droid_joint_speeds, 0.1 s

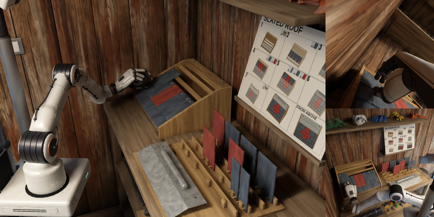R joints -84 57 76 88 -93 -12, 381 782 138, 83 38 -41, 38 16 91, 20, tips 21 45 176, 33 87 178, 9 86 177, -14 58 86, -31 56 78. Torso joints 463. Base. Camera 647 -1070 928, -9 88 -46, 100 8 -4

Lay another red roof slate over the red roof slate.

[0.12, -0.70, 0.78, -0.43, 0.76, -0.13, 0.86, 0.000, 0.000, 0.000, 0.000, 0.000, 0.000, 0.000, 0.000, 0.000, 0.001, -0.021, 0.047, 0.000, 0.000, 0.000, -0.001, 0.000, 0.000, 0.00]
